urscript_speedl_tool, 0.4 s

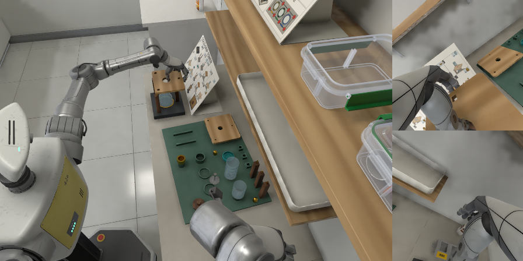R 146 671 174, 0 100 0, 100 0 1, 104, tips 9 -10 133, 25 112 135, 7 113 135, -11 113 131. L -101 968 1124, -1 100 -1, -98 -1 -20, 63, tips 12 -10 134, 26 -90 135, 7 -90 135, -11 -47 60. Base. Camera 1200, 0 78 62, 100 0 0

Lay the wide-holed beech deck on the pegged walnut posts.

speedl(in_tool([0.000, -0.001, 0.000, 0.00, 0.00, 0.00]), a=5) # right
rq_move(0) # right
set_thumb([0.000, 0.000, 0.000]) # right
set_index([0.000, 0.000, 0.000]) # right
set_middle([0.000, 0.000, 0.000]) # right
set_ring([0.000, 0.000, 0.000]) # right
speedl(in_tool([-0.074, 0.028, 0.041, 0.02, -0.01, 0.00]), a=5) # left
rq_move(135) # left
set_thumb([0.000, 0.000, 0.000]) # left
set_index([0.000, 0.000, 0.000]) # left
set_middle([0.000, 0.000, 0.000]) # left
set_ring([0.000, 0.000, 0.000]) # left
set_base([0.000, 0.000, 0.000])
